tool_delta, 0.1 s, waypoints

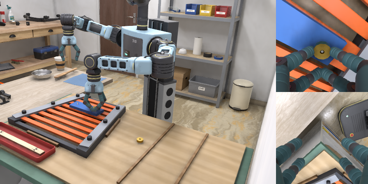R -391 390 1452, 0 100 0, 97 0 26, 60, tips 19 -38 131, 19 38 131, -19 37 131, -19 -38 131. L -181 515 1040, 1 99 -10, 100 0 4, 19, tips 18 18 130, 19 -18 131, -19 -5 126, -19 4 125. Base. Camera 587, 2 38 93, 100 -4 0

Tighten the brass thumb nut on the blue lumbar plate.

R500500500t500500500i500500501m500500500r500500500 L500500500499500495486t500490495i499516490m500510492r500488492 B500500500
